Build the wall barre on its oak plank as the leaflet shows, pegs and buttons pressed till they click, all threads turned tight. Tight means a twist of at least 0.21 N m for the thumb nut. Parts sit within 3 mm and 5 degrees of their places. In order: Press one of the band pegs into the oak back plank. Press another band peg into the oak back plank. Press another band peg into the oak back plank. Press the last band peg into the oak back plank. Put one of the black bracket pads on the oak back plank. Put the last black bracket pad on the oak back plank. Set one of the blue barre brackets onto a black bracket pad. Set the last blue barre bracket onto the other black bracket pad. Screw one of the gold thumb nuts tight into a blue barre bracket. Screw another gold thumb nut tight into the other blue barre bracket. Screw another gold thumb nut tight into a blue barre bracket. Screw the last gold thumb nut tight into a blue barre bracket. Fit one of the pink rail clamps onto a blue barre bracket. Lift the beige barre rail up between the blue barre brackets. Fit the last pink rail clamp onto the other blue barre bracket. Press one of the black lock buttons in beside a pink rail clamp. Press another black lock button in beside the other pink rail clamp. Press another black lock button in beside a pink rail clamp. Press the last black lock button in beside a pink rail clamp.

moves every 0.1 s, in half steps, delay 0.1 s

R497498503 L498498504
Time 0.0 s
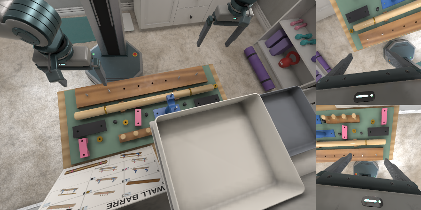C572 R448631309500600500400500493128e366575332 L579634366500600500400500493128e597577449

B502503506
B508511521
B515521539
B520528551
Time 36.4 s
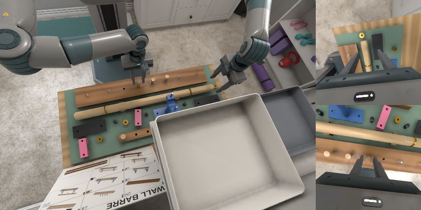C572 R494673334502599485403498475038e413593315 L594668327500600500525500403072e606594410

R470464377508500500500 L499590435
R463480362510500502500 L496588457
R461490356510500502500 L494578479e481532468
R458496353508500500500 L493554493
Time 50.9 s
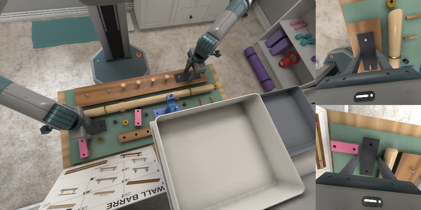C572 R436691276500600500475500597057e363605317 L566688354501600500525499403057e611601424

R499498501500500500490
R499494501500500500490
R499468501500500500490
R498438504
R504412516
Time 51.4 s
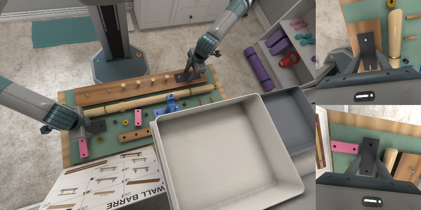C572 R436690276500600500475500597056e363604317 L566688354501600500525499403057e611601424

R509404533
R515414560
R516432587500500500500
R515454609
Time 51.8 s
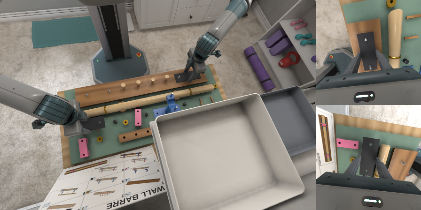C572 R438676281500600500475500597056e360597317 L566688354500600500525499403057e611601424

R514474624
R513492633e483492505
R513506636e487502504
R510518633
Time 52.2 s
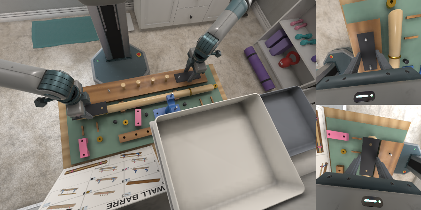C572 R440672299500600499475501597056e357595318 L566688354500600500525499403057e611601424

R509530623
R507540603
R506544582
R503534552
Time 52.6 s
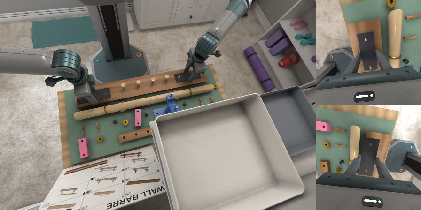C572 R442677317500600499475501597056e357599318 L566688354501600500525499403057e611601424

hold
hold
R500502506
hold
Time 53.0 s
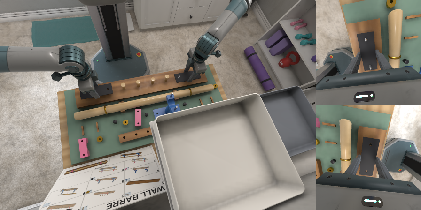C572 R442680322500600500475500597056e358601318 L566688354501600500525499403057e611601424

hold
hold
hold
R497502500
R497508500
